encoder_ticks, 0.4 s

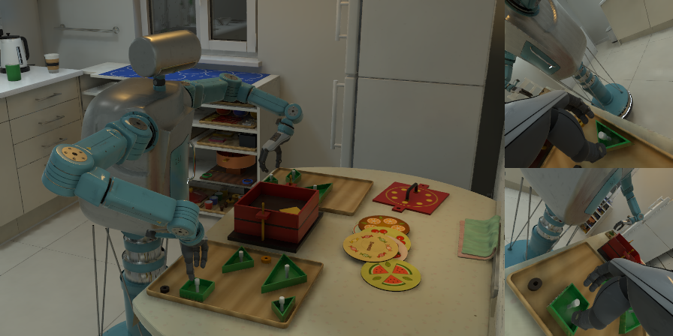R joints 69 102 -87 120 123 -54 -88, 289 -376 840, 0 0 -100, 8 100 0, 48, tips 15 15 125, 24 78 125, 6 79 125. L joints 90 74 -98 87 121 -90 -121, 378 415 839, 0 0 -100, 63 77 0, 49, tips 15 -15 124, 24 -79 126, 6 -78 125. Torso joints 247. Base. Camera 661 -1654 1614, -16 92 -35, 99 17 -1
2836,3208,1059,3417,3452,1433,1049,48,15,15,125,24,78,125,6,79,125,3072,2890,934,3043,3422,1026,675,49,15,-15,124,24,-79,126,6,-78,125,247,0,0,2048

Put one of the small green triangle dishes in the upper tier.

2832,3199,1053,3411,3449,1438,1042,27,16,31,123,24,67,124,6,66,125,3072,2890,934,3043,3422,1026,675,24,16,-30,123,23,-67,125,7,-67,124,247,0,0,2048
